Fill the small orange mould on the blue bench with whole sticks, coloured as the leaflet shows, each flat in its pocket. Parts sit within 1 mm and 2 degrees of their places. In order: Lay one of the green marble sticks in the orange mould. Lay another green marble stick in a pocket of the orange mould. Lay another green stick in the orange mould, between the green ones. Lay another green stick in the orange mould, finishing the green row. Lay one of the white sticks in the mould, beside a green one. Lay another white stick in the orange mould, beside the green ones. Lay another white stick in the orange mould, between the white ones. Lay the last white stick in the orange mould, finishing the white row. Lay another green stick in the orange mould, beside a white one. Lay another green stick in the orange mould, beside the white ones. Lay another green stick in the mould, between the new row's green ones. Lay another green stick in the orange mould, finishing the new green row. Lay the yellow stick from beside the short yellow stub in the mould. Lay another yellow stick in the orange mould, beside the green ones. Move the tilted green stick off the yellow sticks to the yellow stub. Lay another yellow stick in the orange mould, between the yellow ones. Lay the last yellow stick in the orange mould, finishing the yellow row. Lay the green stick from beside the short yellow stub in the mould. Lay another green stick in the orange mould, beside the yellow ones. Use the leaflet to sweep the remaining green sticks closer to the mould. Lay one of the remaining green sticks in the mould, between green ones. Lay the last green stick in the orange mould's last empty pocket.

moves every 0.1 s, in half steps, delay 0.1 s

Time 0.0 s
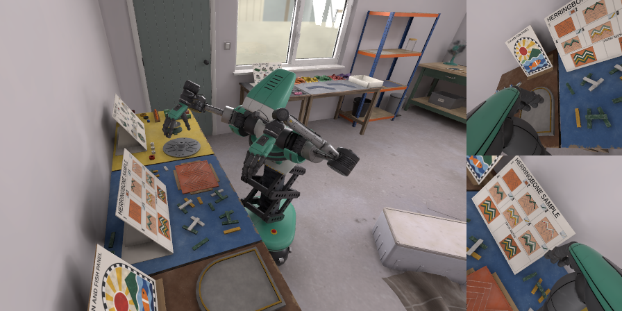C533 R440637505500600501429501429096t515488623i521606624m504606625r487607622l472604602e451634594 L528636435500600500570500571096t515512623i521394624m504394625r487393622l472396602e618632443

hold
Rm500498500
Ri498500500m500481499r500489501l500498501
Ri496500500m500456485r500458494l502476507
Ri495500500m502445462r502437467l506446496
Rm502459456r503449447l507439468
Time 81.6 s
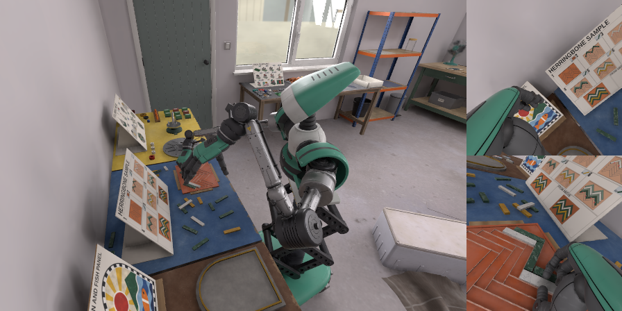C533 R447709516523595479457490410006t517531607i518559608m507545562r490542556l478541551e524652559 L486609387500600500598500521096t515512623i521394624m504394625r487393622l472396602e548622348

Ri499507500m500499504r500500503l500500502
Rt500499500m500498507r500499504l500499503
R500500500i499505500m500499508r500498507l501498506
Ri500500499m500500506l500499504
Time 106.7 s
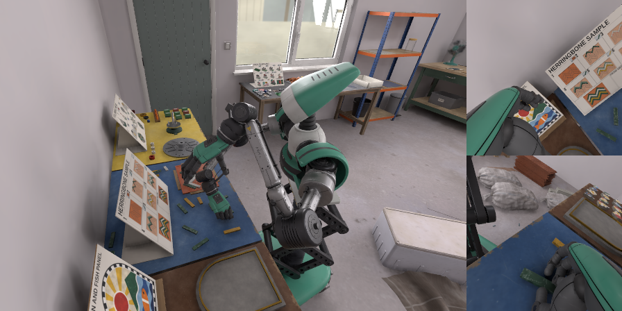C533 R501711440517598512556500417010t518529606i518565608m506543574r490541566l479539559e514651525 L486609387500600500598500521096t515512623i521394624m504394625r487393622l472396602e548623348

R500496500t499503500i500497500
Rt500505500i501495500
R500496500
Ri500495500
Ri500495500
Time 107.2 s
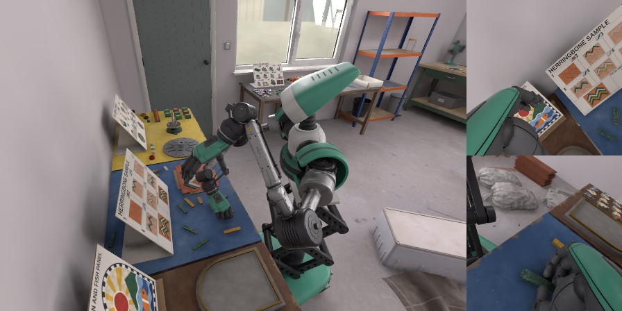C533 R501711440517598512556500417004t518533607i518561608m506543574r490541566l479539559e514651525 L486609387500600500598500521096t515512623i521394624m504394625r487393622l472396602e548623348

Ri500498500
Rt500500499i500499499m500500499r500500499
Rt500503497i501497497m500500497r500500497l500500498
Ri501496497l501500497
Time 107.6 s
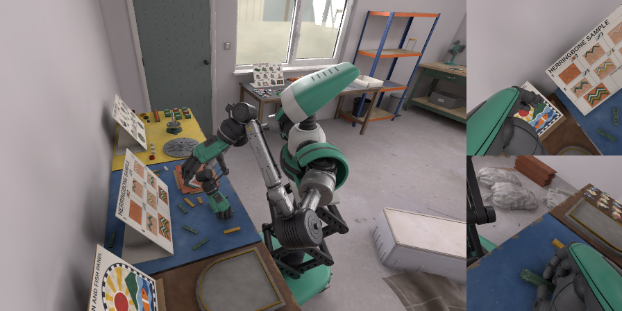C533 R501711440517598512556500417003t518533606i518559608m506543573r490541565l479539559e514651525 L486609387500600500598500521096t515512623i521394624m504394625r487393622l472396602e548623348

Rt500505498i501494498m500500497r500500497
Rm500500497r500500497l501501497
Rm500500497r500500497
Rm500500497r500500497l500500498
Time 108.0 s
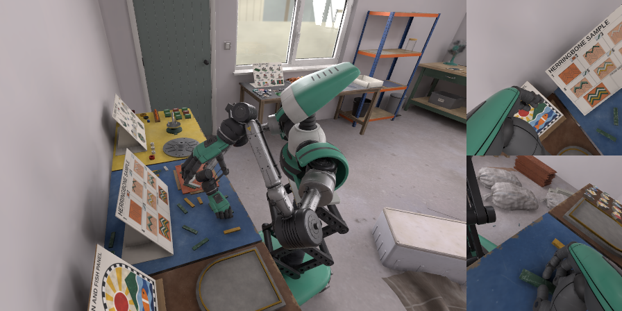C533 R501710440517598512556500417003t518533607i518559608m506543570r490541562l479540556e514651525 L486609387500600500598500521096t515512623i521394624m504394625r487393622l472396602e548623348

Rm500500497r500500497l500500498
hold
Rm500500497r500501497l500501498
R500494500
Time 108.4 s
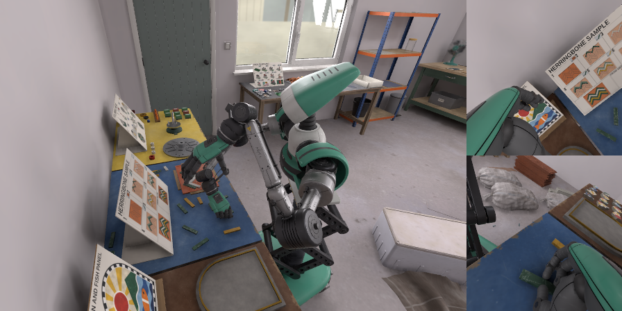C533 R501710440517598512556500417003t518533607i518559608m506543566r491541558l479540553e514651525 L486609387500600500598500521096t515512623i521394624m504394625r487393622l472396602e548623348

R499484503500502500500
R496466509500506500500m500501498r499501499l500501499
R485454522499512498500
R462456555497530495500
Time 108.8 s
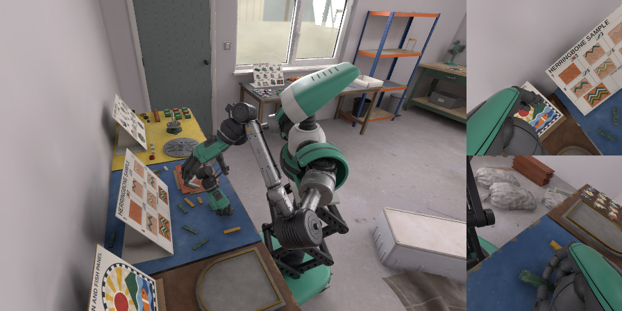C533 R501706441517598512554500416003t518533607i518558608m506544564r490542557l478541552e514649527 L486609387500600500598500521096t515512623i521394624m504394625r487393622l472396602e548623348

R437468589498548492500e513486598
R424480610495558491500e524490610
R422488616494558489500e533494603
R424494615492558490500e540498594
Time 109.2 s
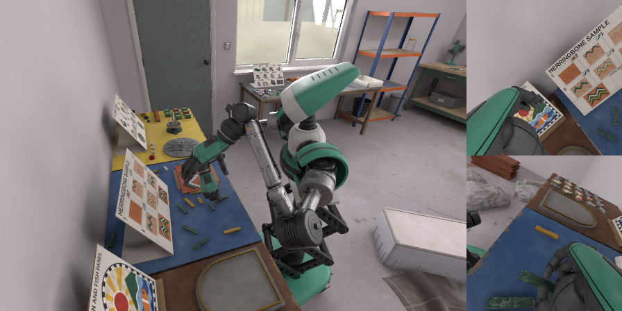C533 R488700459525597502523496403003t518533607i518558608m506544563r490542556l478542551e516647544 L486609387500600501598500521096t515512623i521394624m504394625r487393622l472396602e548622348

R423496613493560492500e542498584
R425498612492560493500e544498576
R426502611492558493500e543498565
R437508596493548495500
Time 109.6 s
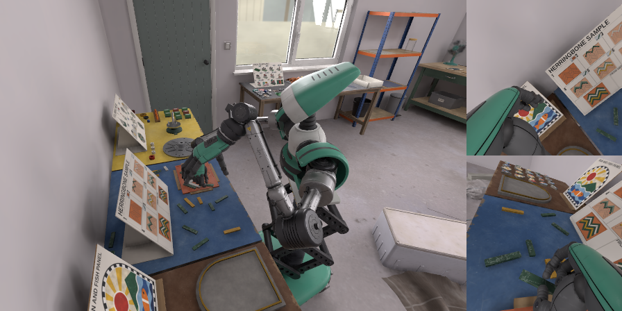C533 R472699481528595485480490402003t518533607i518558608m506544563r490542556l478542551e524646562 L486609387500600501598500521096t515512623i521394624m504394625r487393622l472396602e549622348

R452516574494538497500
R471524543497522499500
R488528520500510500500
R496518502
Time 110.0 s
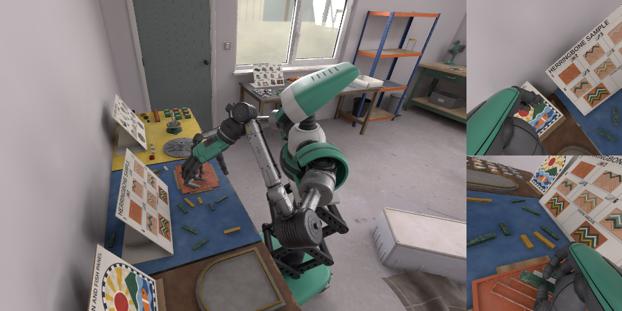C533 R463703495525594475458487410003t517533607i518558608m506544563r490542556l478542551e530647569 L486609387500600500598500521096t515512623i521394624m504394625r487393622l472396602e548623348

hold
R502500499
hold
R502500499
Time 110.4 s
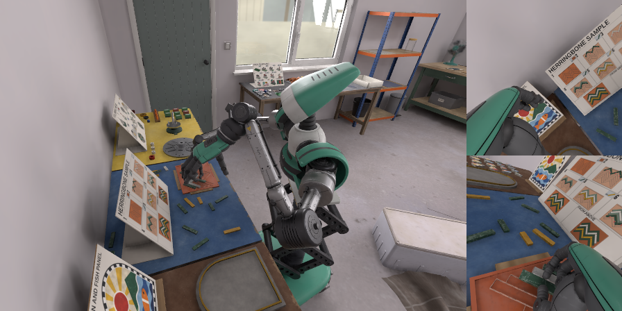C533 R463705495525594475458488410003t517533607i518558608m506544563r490542556l478542551e531648569 L486609387500600500598500521096t515512623i521394624m504394625r487393622l472396602e548623348

R499504489498502501500
R499510482
R500512484
R500510491
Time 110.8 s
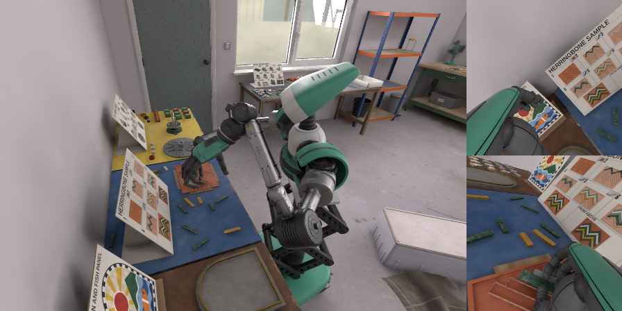C533 R463706492524594474457487411003t517533607i518558608m506544563r490542556l478542551e530649568 L486609387500600500598500521096t515512623i521394624m504394625r487393622l472396602e548623348

R497510495
R498508496
R497506499499502503500
R497504504500502504500
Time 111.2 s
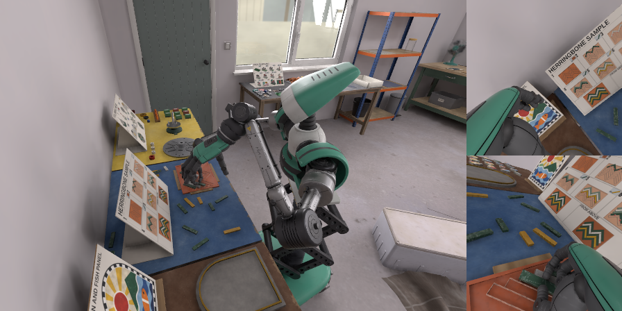C533 R463708491524594474457486411003t517533607i518558608m506544563r490542556l478542551e530650567 L486609387500600500598500521096t515512623i521394624m504394625r487393622l472396602e548623348

R498502505502500504500
R498500505502500504500
R497500504502500504500
hold
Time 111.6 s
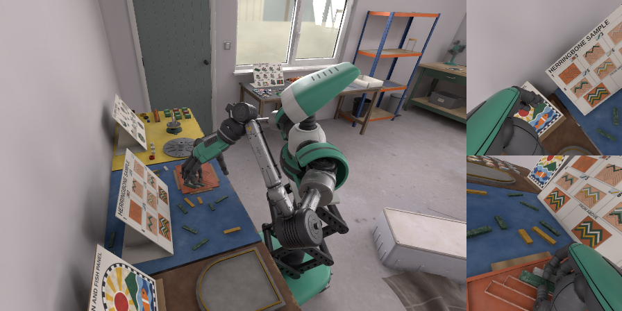C533 R462709492521595475457486411003t518533607i518559608m506544563r490542556l478542551e530650568 L486609387500600500598500521096t515512623i521394624m504394625r487393622l472396602e548623348

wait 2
Rt501503499i501497498
Rt501500500i500499500
Rt500499500i500501500
Rt500498500i500502500
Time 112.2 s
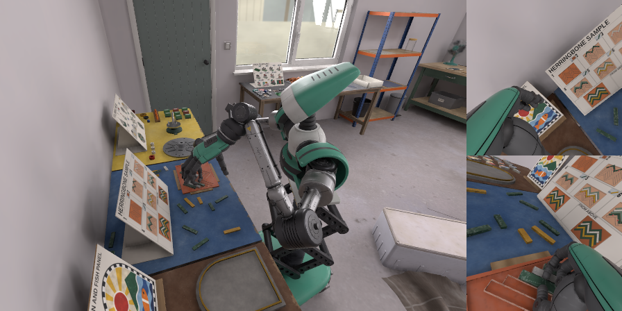C533 R462709492521595475457486411003t518533607i519559608m506544563r490542556l478542551e530650568 L486609387500600500598500521096t515512623i521394624m504394625r487393622l472396602e548623348

Rt500497500i500503500
Rt499496500i499503500
Ri499505500m500499504r500498502l500499501
Rm500500506r500499506l501497503
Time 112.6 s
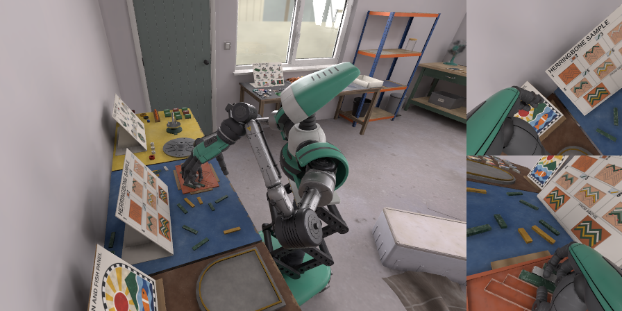C533 R462709493521595475457486411009t517529607i518562608m506544563r490542556l478542551e530650568 L486609387500600500598500521096t515512623i521394624m504394625r487393622l472396602e548623348

Rm500500506r500499506l501498505
Rm500500506l500499503
Rm500500505r500500502l500500502
Rm500500504r500500502l500500502
